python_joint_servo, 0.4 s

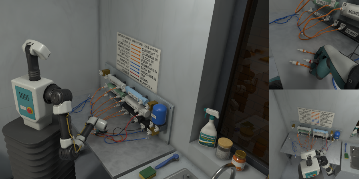R joints -19 18 124 36 -62 11, 342 -195 828, -4 42 -91, 100 8 0, 6, tips 18 32 106, 18 62 107, 7 43 74, -10 41 65, -22 39 59. Torso joints 397. Base. Camera -906 -1128 1970, 80 41 -44, 47 -88 5
arm.servo_j([-0.338, 0.318, 2.157, 0.625, -1.090, 0.194])
arm.gripper.move(0.006)
arm.move_thumb(0.018, 0.032, 0.106)
arm.move_index(0.018, 0.062, 0.107)
arm.move_middle(0.007, 0.043, 0.074)
arm.move_ring(-0.010, 0.041, 0.065)
arm.move_little(-0.022, 0.039, 0.059)
torso.move(0.397)
base.move(0.000, 0.000, 0.000)

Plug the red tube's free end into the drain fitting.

arm.servo_j([-0.336, 0.290, 2.124, 0.615, -1.074, 0.162])
arm.move_index(0.018, 0.063, 0.108)
arm.move_middle(0.007, 0.043, 0.075)
arm.move_ring(-0.010, 0.041, 0.066)
arm.move_little(-0.021, 0.039, 0.059)
